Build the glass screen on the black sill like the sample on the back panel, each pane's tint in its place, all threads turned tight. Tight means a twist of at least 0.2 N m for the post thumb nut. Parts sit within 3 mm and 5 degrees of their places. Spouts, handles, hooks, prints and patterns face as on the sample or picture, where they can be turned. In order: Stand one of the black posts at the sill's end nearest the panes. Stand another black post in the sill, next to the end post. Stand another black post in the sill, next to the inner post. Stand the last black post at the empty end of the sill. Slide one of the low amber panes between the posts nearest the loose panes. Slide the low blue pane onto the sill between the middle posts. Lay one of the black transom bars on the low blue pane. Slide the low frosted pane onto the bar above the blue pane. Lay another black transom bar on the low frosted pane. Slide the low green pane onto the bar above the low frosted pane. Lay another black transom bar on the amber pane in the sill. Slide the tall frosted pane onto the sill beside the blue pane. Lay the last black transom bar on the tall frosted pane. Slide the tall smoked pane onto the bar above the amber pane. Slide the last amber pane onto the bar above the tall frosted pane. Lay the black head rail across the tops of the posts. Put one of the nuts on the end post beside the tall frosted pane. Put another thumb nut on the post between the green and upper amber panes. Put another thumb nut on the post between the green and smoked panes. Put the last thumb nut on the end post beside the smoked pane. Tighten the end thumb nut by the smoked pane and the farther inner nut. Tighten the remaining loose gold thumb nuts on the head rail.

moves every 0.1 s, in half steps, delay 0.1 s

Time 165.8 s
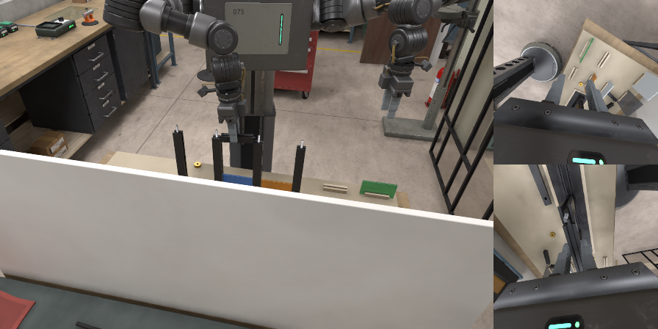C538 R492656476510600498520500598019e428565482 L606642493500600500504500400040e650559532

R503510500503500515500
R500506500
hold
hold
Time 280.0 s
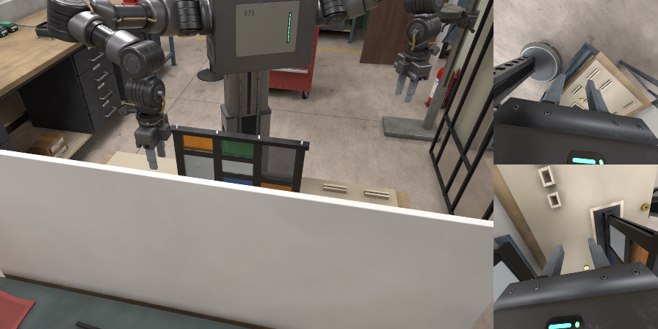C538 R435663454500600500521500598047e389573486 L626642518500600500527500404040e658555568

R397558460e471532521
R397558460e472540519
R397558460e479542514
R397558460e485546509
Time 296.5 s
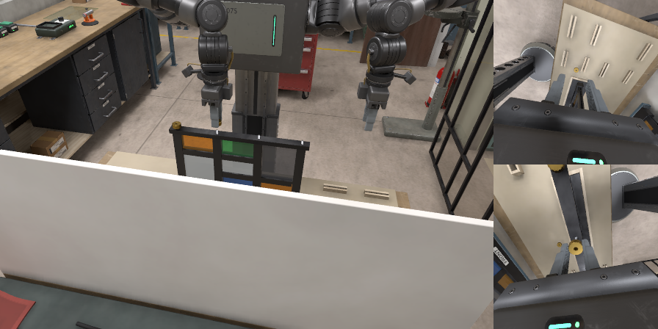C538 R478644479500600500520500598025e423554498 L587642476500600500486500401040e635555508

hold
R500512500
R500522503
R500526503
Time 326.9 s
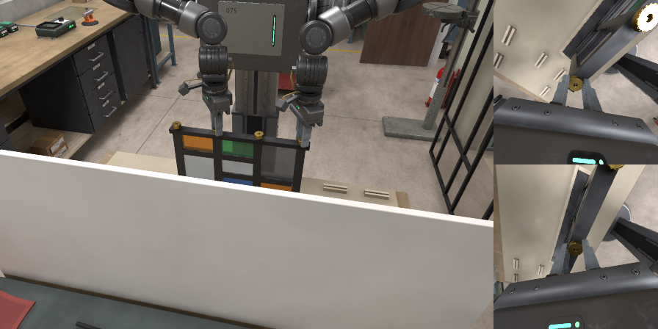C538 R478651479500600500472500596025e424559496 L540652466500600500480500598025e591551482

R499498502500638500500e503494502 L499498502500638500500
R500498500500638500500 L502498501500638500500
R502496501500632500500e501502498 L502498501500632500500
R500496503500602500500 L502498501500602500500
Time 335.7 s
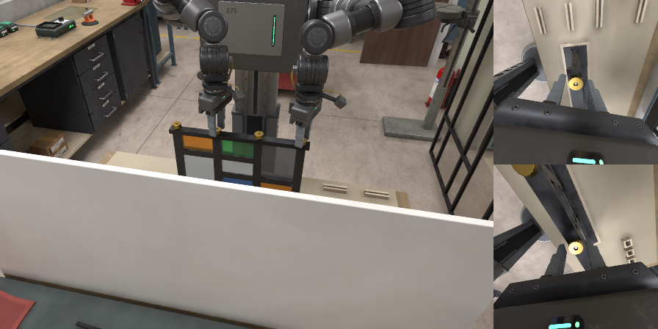C538 R478651479500600500467500406038e434543503 L540651467500600500460500408037e596561479

R500500500500362500500e498502499 L500498500500362500500e494484505
R500500500500362500500 L499498502500362500500
R500500500500362500500 L499500502500362500500e503504500
R500500500500370500462 L500500500500370500462
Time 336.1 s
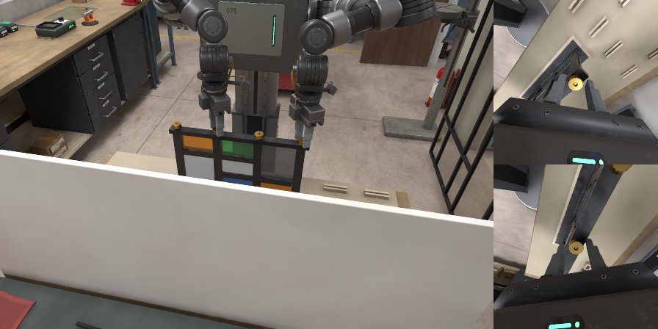C538 R478651479500600500553500415038e434543503 L540651467500600500546500411037e595560479

R502498501500406500500 L500500500500406500500
R502498501500446500500 L502500501500446500500
L500500500
R497500500 L500500500500494500500
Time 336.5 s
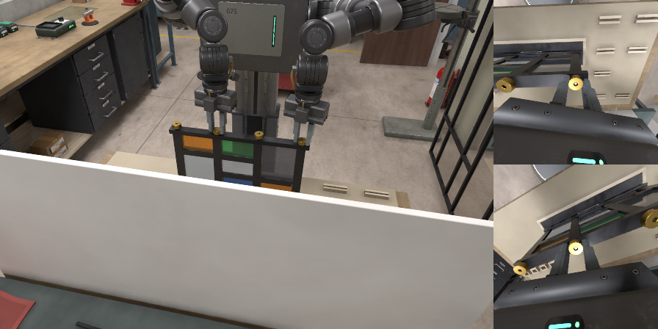C538 R478651479500600500594500465025e436540504 L540651467500600500591500458025e596561479

R497500500500500500500
hold
R500500500
hold
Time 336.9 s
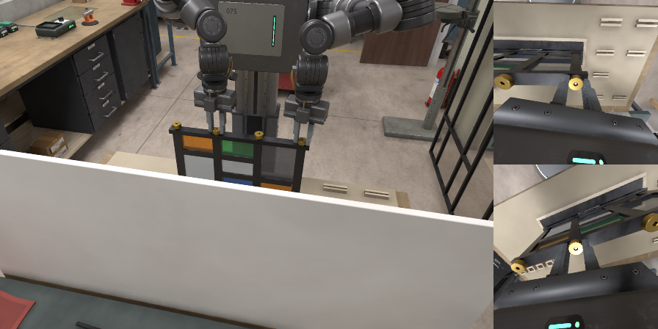C538 R478651479500600500595500468025e436540504 L540651467500600500592500460025e596562479

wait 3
R500502500
hold
hold
R500502500500550500500 L500500500500550500500e496492502
R500502500500600500500 L500500500500600500500
R498502499500634500500 L500500500500632500500
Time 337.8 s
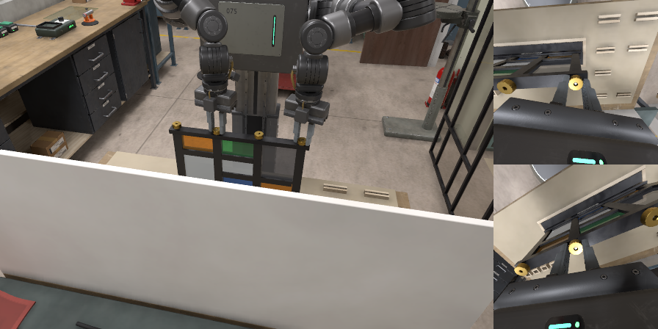C538 R478651479500600500587500451025e436541504 L540651467500600500583500444025e596561479

R498502499500636500500 L500500500500636500500e495486504
R499502502500636500500 L500500500500636500500
R499502502500638500500 L499500502500636500500
R499502502500640500500e483522489 L499500502500638500500e492486504
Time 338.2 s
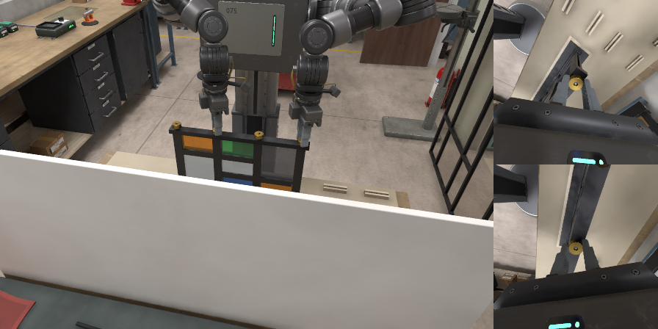C538 R478651479500600500517500401025e432545502 L540651467500600500509500400025e595559480

R500502500501636498500 L499500502500636500500
R500502500500638500500 L500500500500638500500
R500502500500636500500 L500500500500638500500e494486505
R500502500500638500500e489520491 L500500500500638500500
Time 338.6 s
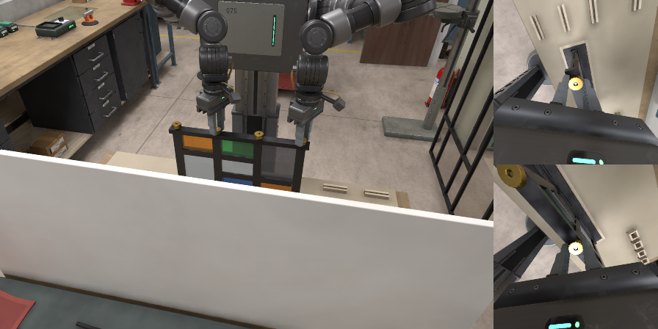C538 R478651479500600500433500425025e429549500 L540651467500600500428500430025e594557480

R500502500500638500500 L500500500500638500500
R500502500500638500500 L500500500500636500500
R500502500500638500500 L500500500500638500500
R500502500500636500500e491520493 L500500500500636500500e492484507
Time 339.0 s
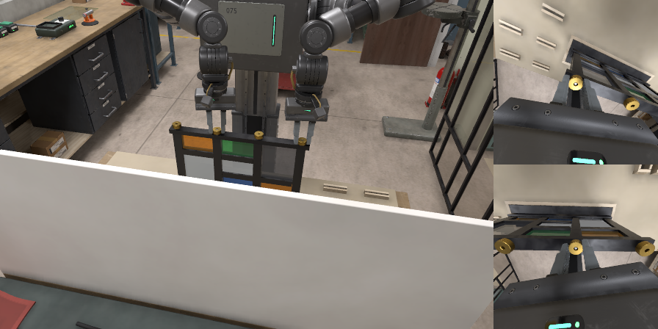C538 R478651479500600500400500506025e426553498 L540652467500600500401500513025e593554481

R499502502500636500500 L500500500500636500500
R500500503500636500500 L500500500500636500500
R500500500500636500500 L500498500500636500500
R500500500500636500500e495518494 L500498500500636500500
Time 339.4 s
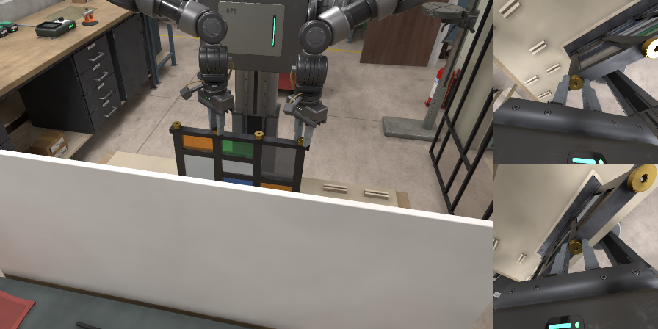C538 R478651479500600500442500582025e424557497 L540652467500600500449500586025e591552482

R500500500500636500500 L500498500500638500500e503500500
R502500501500638500500e498502499 L502498501499638502500
R502500501500638500500e500498500 L502498501499636502500
R502500501500636500500 L500498500500636500500
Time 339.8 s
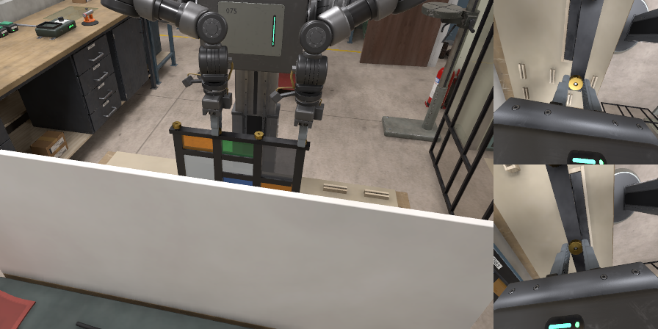C538 R478651479500600500528500596025e423560496 L540652467500600500535500594025e591551482

R500500500500632500500 L500498500500632500500
R500500500500604500500e495514496 L499498502500604500500
R500500500500566500513 L499498502500566500513
R500500500500526500500 L499498502500526500500
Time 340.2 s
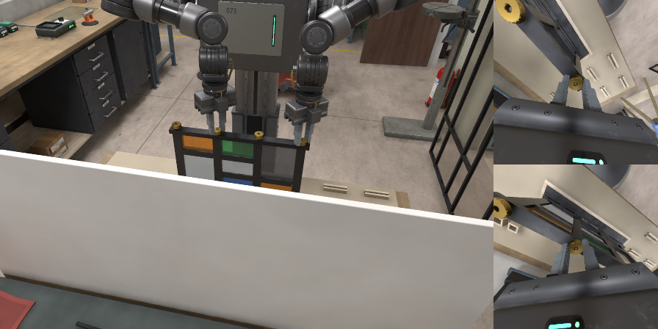C538 R478651479500600500587500549025e423562495 L540652467500600500590500543025e591550483

R499500502498490499500 L500498500500490500500
R499500502500440500500 L500498500500440500500
R499500502500396500500e506482505 L500500500500398500500e502506497
R500500500500372500500 L500500500500372500500
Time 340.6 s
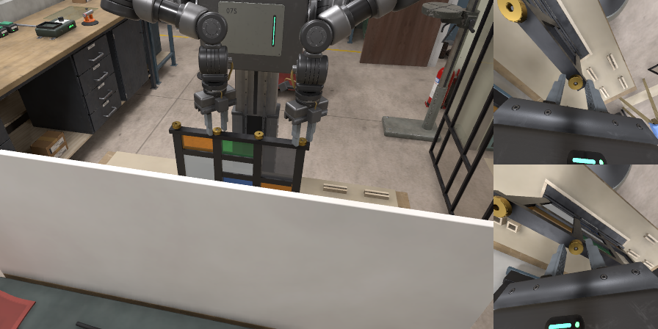C538 R478651479500600500578500563038e423562495 L540651467500600500582500557038e591550483

R500500500500366500500 L502502501500364500500
R502500501500364500500e509478507 L502502501500364500500
R502500501500362500500 L500500500500362500500
R500498500500362500500 L500498500500364500500e504508498
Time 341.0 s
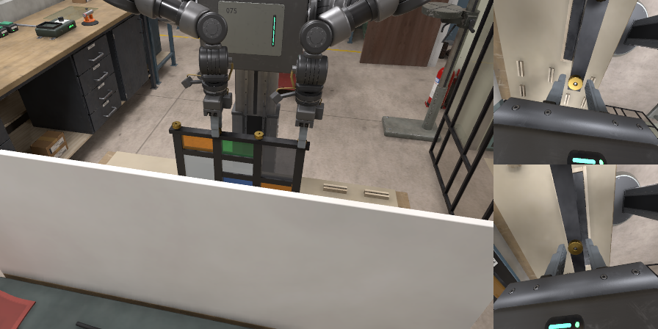C538 R478651479500600500501500600038e424558496 L540652467500600500508500600038e592552482

R500500500500362500500 L499500502500362500500
R497500500500362500500e511476509 L499500502500362500500
R499500502500362500500 L500500500500362500500
R500498500500364500500 L500498500500364500500
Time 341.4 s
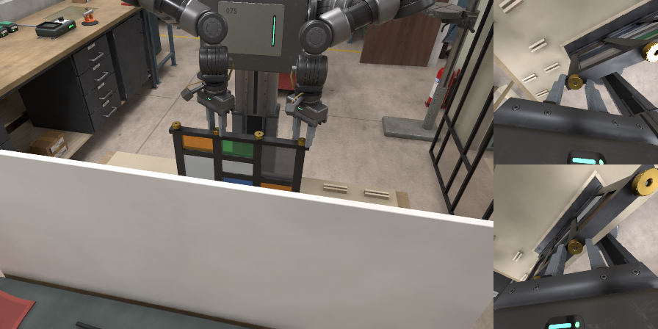C538 R478652479500600500422500563038e426554498 L540651467500600500427500568038e593555481

R502500501500364500500e513478510 L500500500500364500500e505508496
R500500500500364500500 L500500500500362500500
R500500500500362500500 L500500500500362500500
R500498500500362500500e513478510 L499500502500362500500
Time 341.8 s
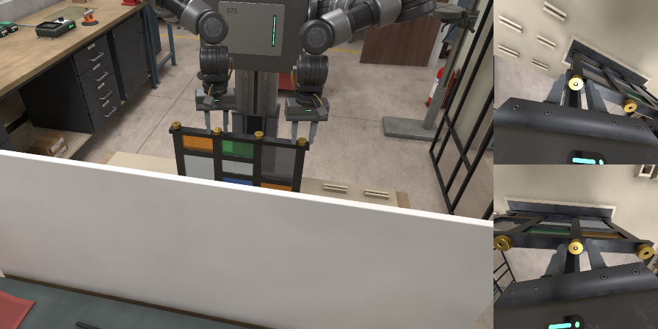C538 R478651479500600500402500479038e429550499 L540651467500600500401500486038e594557480

R500498500500362500500 L500500500500362500500
R500500500500364500500e516476512 L500500500500364500500e502508497
R500500500501364498500 L500500500500364500500
R500500500501364498500 L500500500500364500500
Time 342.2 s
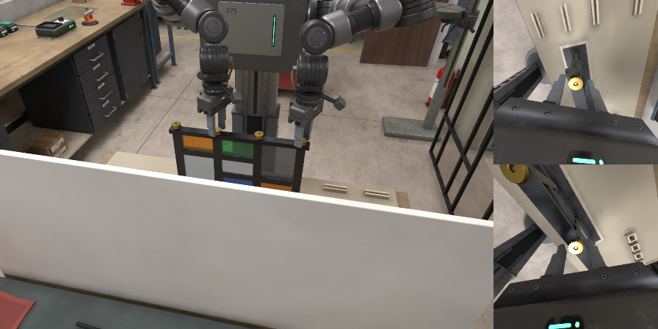C538 R478651479500600500457500410038e432546501 L540652466500600500450500413038e595560479

R499500502500364500500 L500500500500364500500e502510497
R499500502500364500500e508492503 L500500500502364501500e498492503
R500498500500364500500 L500498500500364500500e495486504
R500500500500364500500 L499498502500364500500
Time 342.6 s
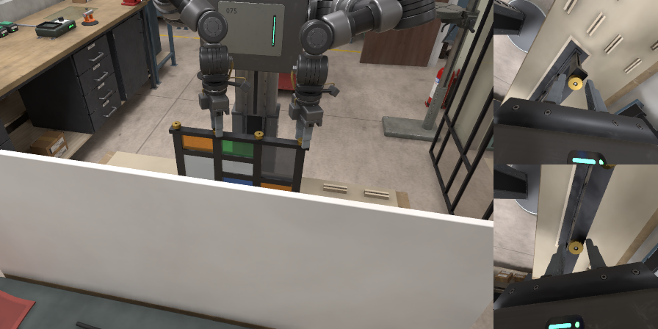C538 R478651479500600500543500410038e434543503 L540651466500600500536500407038e596561479

R500500500500368500462 L499500502500368500462e501506498
R502500501500404500500 L500500500502404501500
R500500500500446500500 L502500501500444500500
R500500500500480500500 L502500501
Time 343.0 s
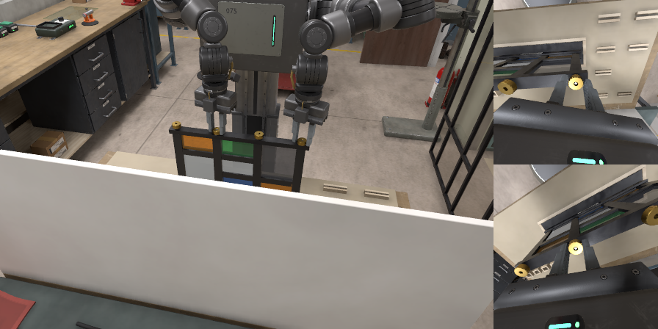C538 R478651479500600500593500463025e437540504 L540651466500600500590500456025e596560479

R499500502500494500500 L499500502500494500500
L500500500
hold
R500500500
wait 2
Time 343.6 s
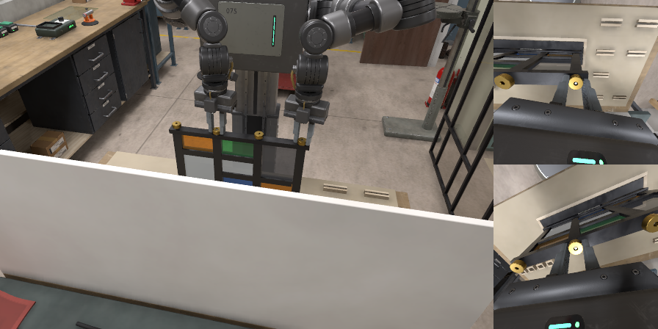C538 R478651479500600500595500467025e437540504 L540651467500600500592500461025e596561479

hold
R500500500500550500500 L500500500500550500500
R500500500500598500500 L500500500500600500500e496490502
R500500500500632500500 L500500500500632500500
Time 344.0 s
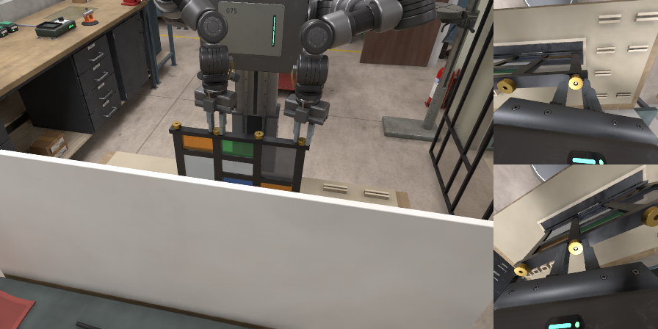C538 R478651479500600500587500451025e436541504 L540651467500600500584500445025e596561479

R500500500500634500500 L500500500500634500500
R500500500500636500500e482518491 L499500502500636500500e494486505
R500498500500634500500 L500500500500636500500
R500498500500638500500 L502500501500638500500
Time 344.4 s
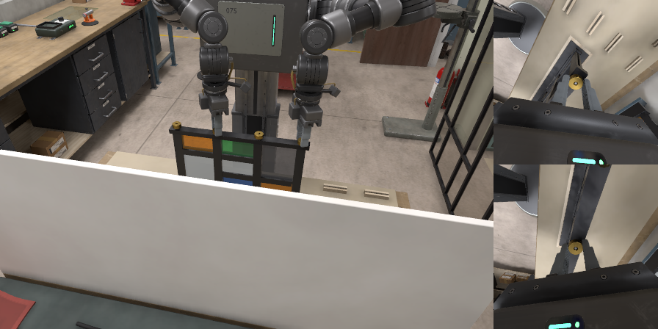C538 R478651479500600500518500402025e433544502 L540651466500600500511500401025e595559480

R499498502500636500500 L502500501500636500500e495488504
R500498500500636500500 L499500502500634500500
R500498500500636500500e486518492 L499500502500636500500
R502498501500636500500 L499500502500636500500
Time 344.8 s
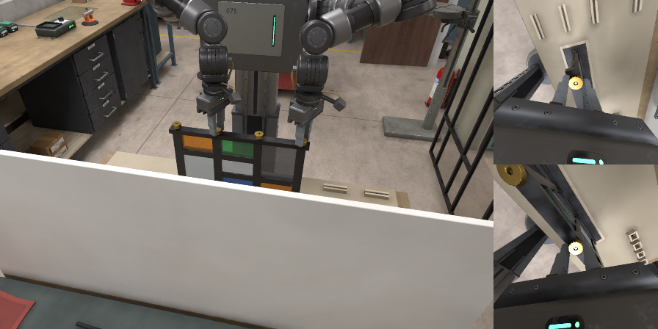C538 R478651479500600501435500424025e429549500 L540651467500600500430500429025e594556481

R502498501500634500500 L502500501500636500500e494484505
R502498501499636502500 L502500501500636500500
R500498500500636500500e489518494 L502500501500636500500
R499498502500636500500 L500500500500636500500
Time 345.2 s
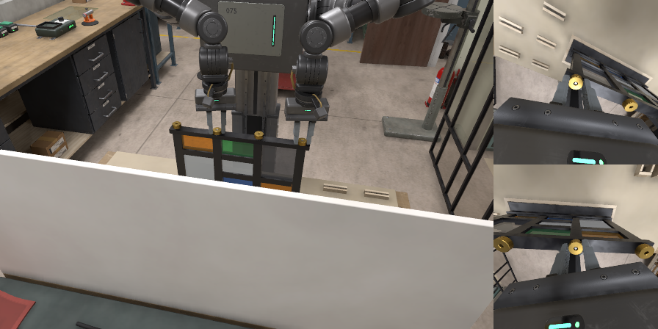C538 R478652479500600500400500503025e427553498 L540651467500600500401500510025e593554481

R499498502500634500500 L500500500500634500500e491484505
R499498502499636502500 L500500500500636500500
R502498501500636500500 L500500500500634500500
R500498500500638500500e494518495 L500500500500638500500e503500500
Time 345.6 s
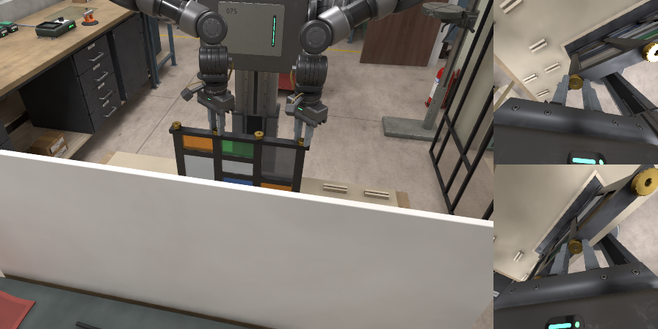C538 R478651479500600500438500579025e425557497 L540652467500600500444500583025e591551482

R500500500500638500500 L500500500500638500500
R499500502500636500500 L500500500500636500500
R502500501500628500500e500500500 L500500500500628500500
R499500502500594500500 L500498500500596500500
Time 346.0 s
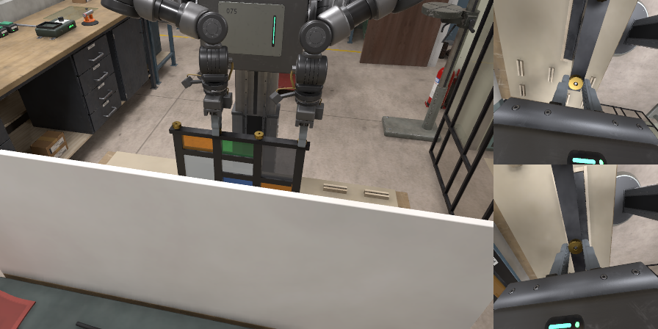C538 R478651479500600500522500597026e423561496 L540652467500600500529500596026e591551482

R499500502500556500500e505486504 L500498500500556500500
R500500503500526500500 L499498502500526500500
R500500500500516500500 L499498502500514500500
R500500500500512500500 L499498502500512500500
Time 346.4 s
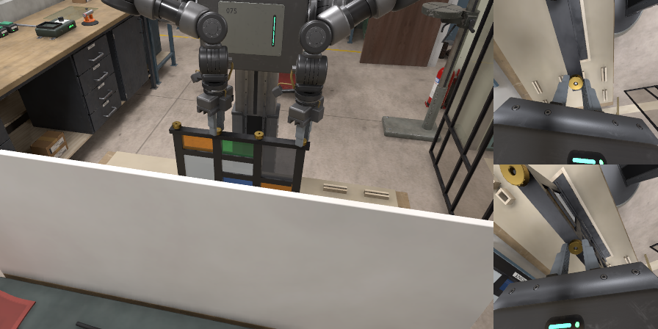C538 R478651479500600500555500584025e424559496 L540652467501600500561500579025e590550482

R500500500500512500500 L500498500500512500500
hold
L500498500500506500500
hold
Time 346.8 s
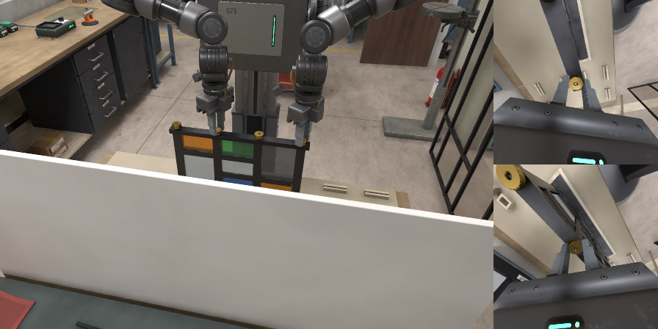C538 R478651479500600500559500581025e424559496 L540652466501600500565500576025e590550483

hold
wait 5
R500500500500518500500 L499496502500518500500
R500500500500532500500 L499496502500532500500
R500500500500534500500 L499498502500534500500
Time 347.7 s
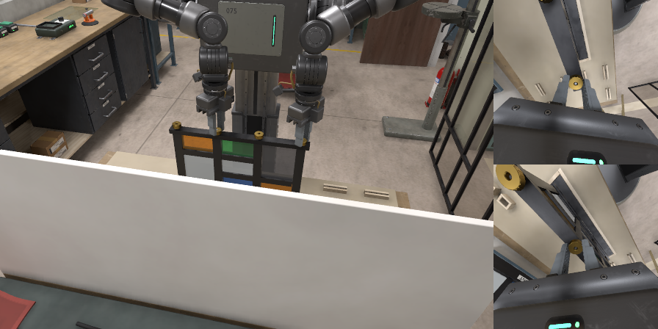C538 R478651479500600500561500579025e424559496 L540652466501600500567500574025e590550483

R499500502500524500500 L499498502500524500500
hold
R499500502500506500500 L502498501
hold
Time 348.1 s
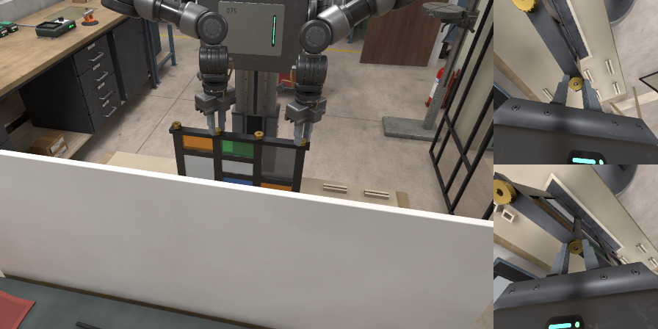C538 R478651479500600500574500568025e423560496 L540651467500600500579500562025e590549483

hold
L500498500500500500513
hold
hold
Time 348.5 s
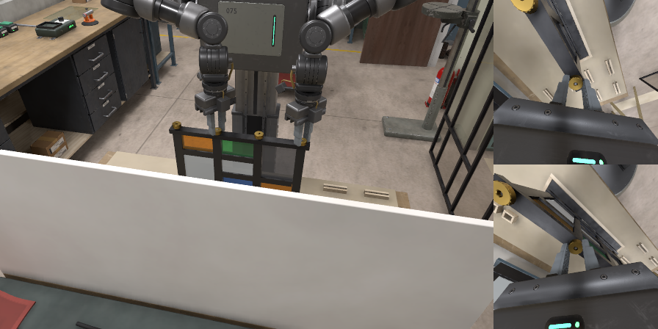C538 R478651479500600500574500567025e423561496 L540651467500600500579500562030e590549483

hold
R500500500500500500513 L500496500
L500482500
R500496500 L499462502500496500500
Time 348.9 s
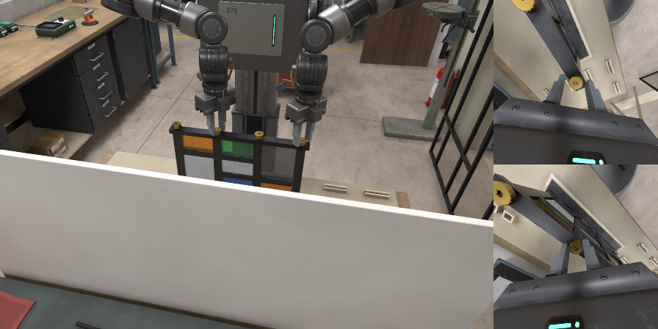C538 R478651479500600500574500567034e423561496 L540651467500600500579500562038e590549483

R502480501 L493450502500470500500
R499460502500496500500 L486448505500438500500
R493448502500468500500 L481462505500408500500
R485450503500436500500e487452523 L476480504500394500500e487494500
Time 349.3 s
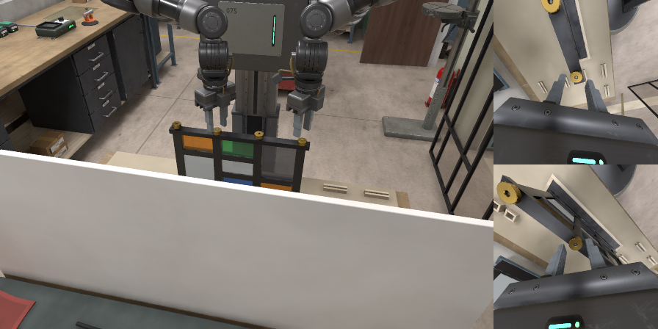C538 R478647479500600500573500569038e423558496 L538642467500600500560500580038e591545485

R479464504500408500500e484458523 L476494504500388500500e484502495
R476480504500392500500e482468519 L475500506500386500500e482506494
R475494506500386500500e483480515 L475500506500386500500e485510491
R476498504500384500500e485482513 L476500504500386500500e483510489
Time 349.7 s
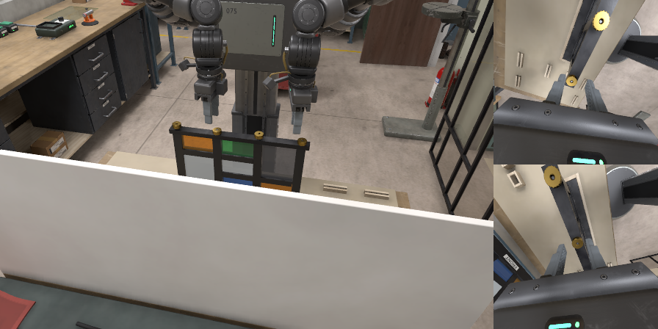C538 R474641480500600500520500598038e420551500 L534640468500600500492500600038e588545485

R476500504500384500500e485482513 L476500504500386500500e483512489
R476500504500384500500 L475500506500384500500e483512489
R475500506500384500500 L475500506500384500500e485512491
R475500506500384500500 L475500506500384500500e485512491
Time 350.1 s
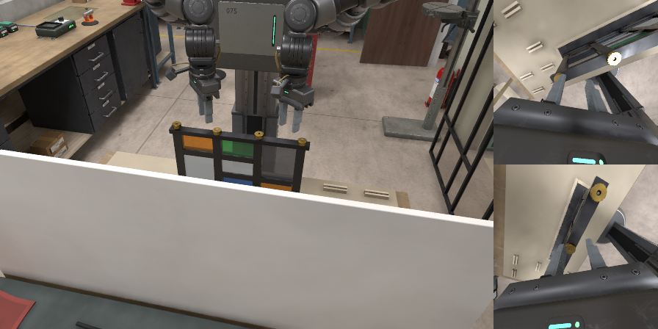C538 R470641481500600500448500585038e417547503 L529640469500600500426500567038e585547483

R475500506500384500500 L475500506500386500500e482512491
R476500504500384500500 L476500504500386500500e482510491
R476498504500384500500 L476500504500386500500
R476500504500384500500 L476500504500384500500
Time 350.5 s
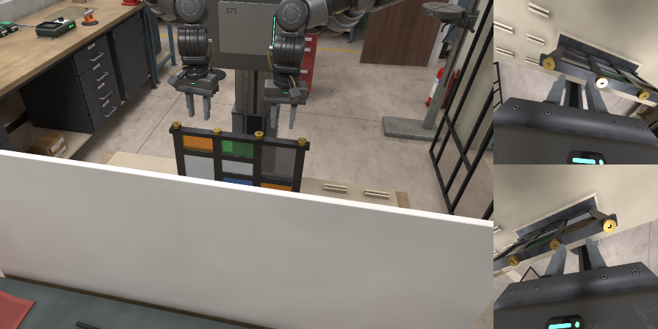C538 R465641482500600500403500525038e414545506 L524640470500600500400500499038e582549481

R476500504500384500500 L476500504500386500500
R475500506500384500500e488486516 L475500506500386500500
R475500506500382500500e489484517 L475498506500384500500e477504497
R475498506500382500500e489484517 L475500506500384500500e474488505
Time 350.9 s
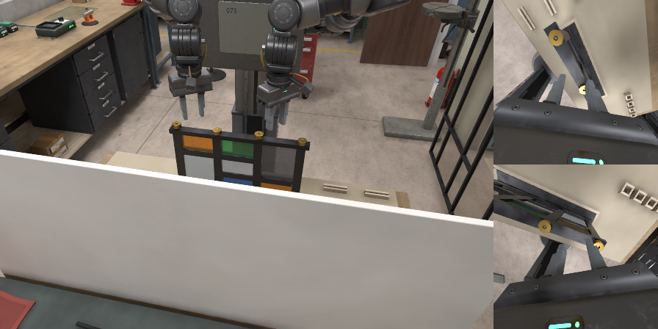C538 R461641482500600500412500452038e412543508 L520641471500600500428500431038e578552479

R478498506500384500500e487486513 L478500506500386500500e475488503
R477500507500384500500e487488513 L477500507500386500500e477500497
R476500504500384500500e487488513 L475498506500384500500e481512492
R476500504500384500500e486488515 L476500504500384500500e477504497
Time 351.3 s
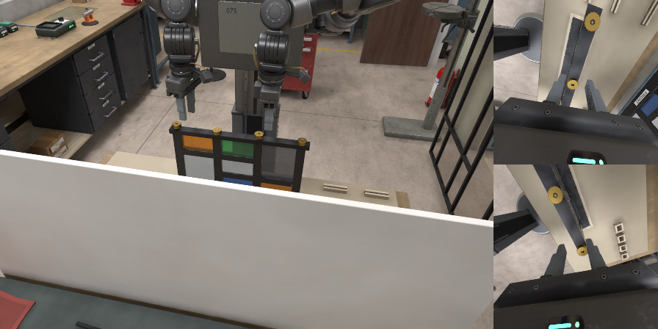C538 R456641484500600500470500405038e409540511 L515640472500600500495500400038e574551479

R476500504500384500500e486490515 L476504504500386500500e476496502
R475500506500384500500e483496512 L478510506500390500500e476502499
R475502506500386500500e474510505 L481526505500404500500e480522490
R476510504500386500500 L483542502500424500500e482536484
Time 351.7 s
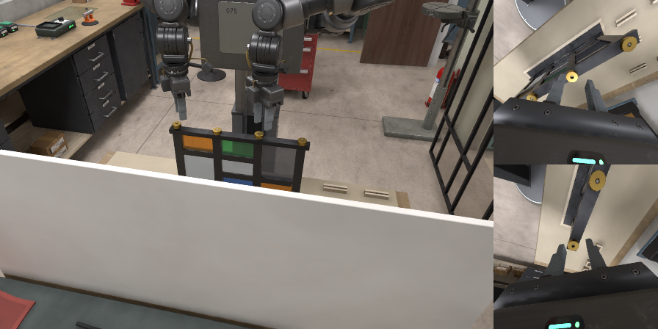C538 R452641484500600500544500410038e407538513 L511642473500600500563500422038e569551479

R479528504500400500500 L490552500500454500500
R484544501500422500500 L496548499
R492550501500454500500 L500530500
R498546503
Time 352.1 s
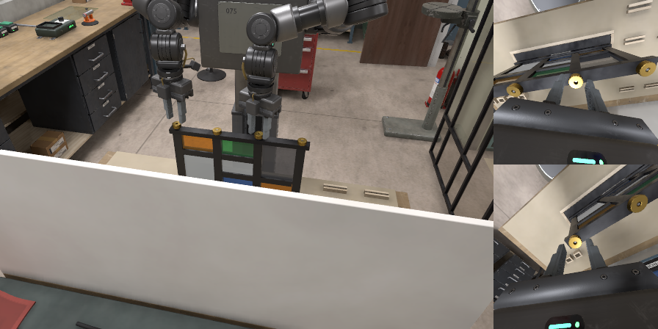C538 R448646485500600500587500451038e403541513 L509650473500600500582500443038e566558476

R500530503
hold
hold
hold
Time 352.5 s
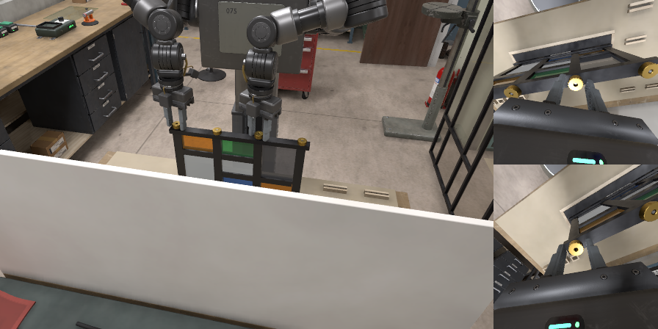C538 R448651485500600500589500455038e403546510 L509651473500600500582500442038e566559476

hold
hold
hold
L502500501
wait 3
R500500500502500501462 L500502500500502500462
R500500500502510501500 L498502499500510500500
R502500501500550500500 L498500499500550500500
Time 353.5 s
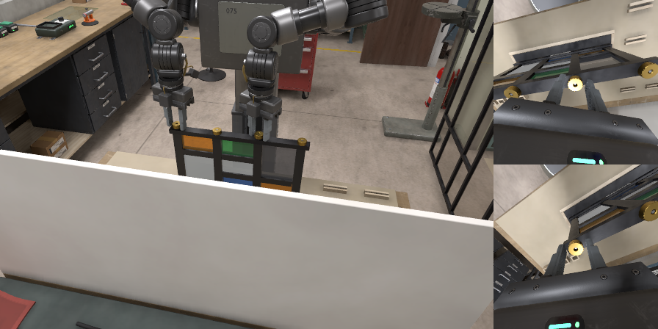C538 R448651485500600500589500455035e403546510 L509651473500600500581500442038e566559476

R502500501500596500500 L500500500502596501500
R499500502500626500500e493508499 L500500500500626500500e495480506
R500500500500636500500 L502498501500636500500
R500500500500638500500 L502498501500638500500e491474511
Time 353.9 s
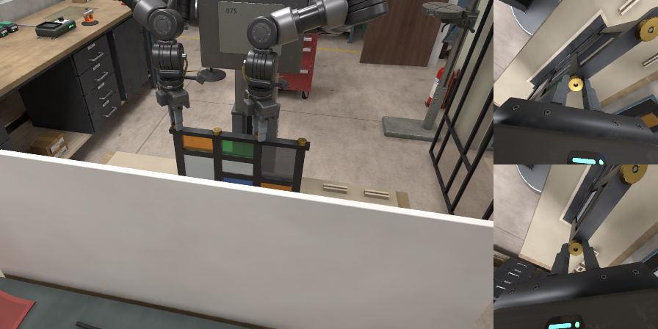C538 R448651485500600500547500412025e402547509 L509652473500600500533500406025e566558476

R500500500500640500500 L502498501500638500500
R500500500500636500500e494510498 L500498500500636500500
R502500501499636502500 L500498500500636500500
R502500501499636502500 L500498500500638500500e487474513
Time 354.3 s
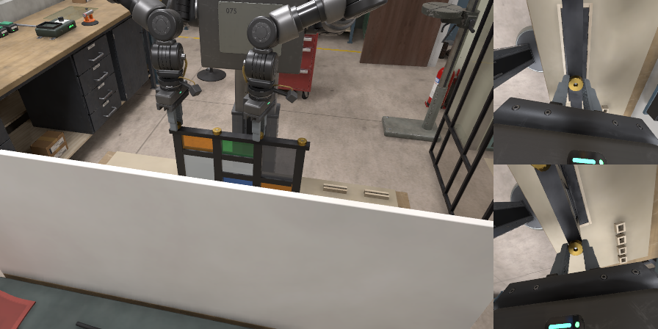C538 R448651485500600500459501409025e400549509 L509652473500600500446500416025e564554478

R500500500500638500500 L500498500500636500500
R500500500500638500500e494508498 L500498500500636500500
R500500500500638500500 L500498500500638500500
R500498500500638500500 L500498500500638500500e487476513
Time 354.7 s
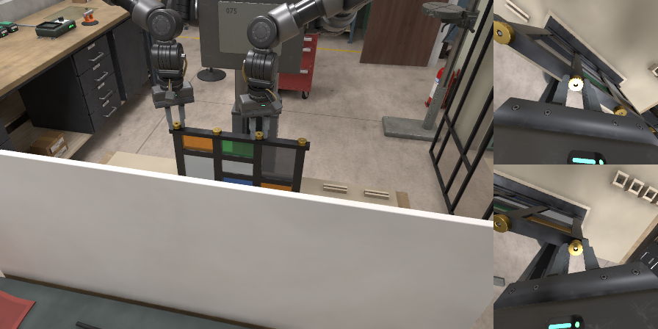C538 R448652485500600500403500475025e399552509 L509652473500600500401500489025e562550480

R500498500500638500500 L500498500500638500500
R499498502500638500500e496508499 L500498500500638500500
R500498500500636500500 L500498500499638502500
R500498500500638500500 L500498500499638502500
